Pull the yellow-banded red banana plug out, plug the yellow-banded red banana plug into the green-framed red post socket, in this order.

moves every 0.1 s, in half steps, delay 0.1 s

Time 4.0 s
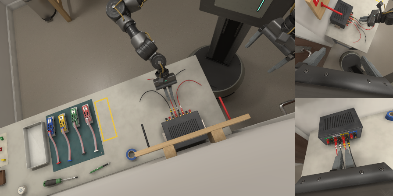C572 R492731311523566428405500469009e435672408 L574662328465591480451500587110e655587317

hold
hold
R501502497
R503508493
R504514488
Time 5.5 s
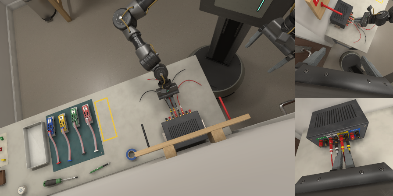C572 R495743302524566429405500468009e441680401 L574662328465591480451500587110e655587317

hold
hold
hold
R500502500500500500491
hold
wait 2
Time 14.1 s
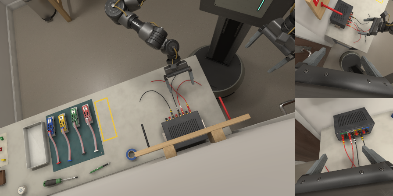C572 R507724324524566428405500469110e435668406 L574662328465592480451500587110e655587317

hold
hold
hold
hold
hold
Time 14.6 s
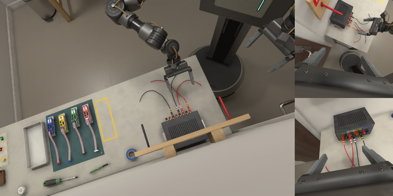C572 R507724324524566428405500469110e435668406 L574662328465591480451500587110e655587317

done
